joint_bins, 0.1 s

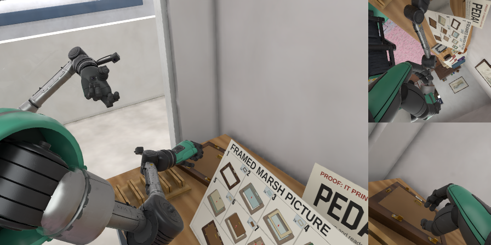R joints 37 16 -56 70 -37 -59 87, 642 -127 80, 54 -20 -81, 78 -24 58, 24, tips 15 27 125, 23 66 125, 6 66 125, -10 40 66, -21 39 59. L joints 52 21 -30 85 120 -98 122, 414 -17 444, -45 -81 38, 21 32 93, 51, tips 15 -14 124, 24 -79 125, 6 -80 125, -10 -41 66, -22 -39 60. Torso joints 385. Base. Camera -153 -583 714, 76 46 -46, 48 -87 -8

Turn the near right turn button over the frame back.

128 128 128 127 128 128 128 63 128 128 128 128 128 128 128 128 128 128 128 128 128 128 128 128 128 128 127 128 128 128 135 128 128 128 128 128 128 128 128 128 128 128 128 128 128 128 128 129 128 128
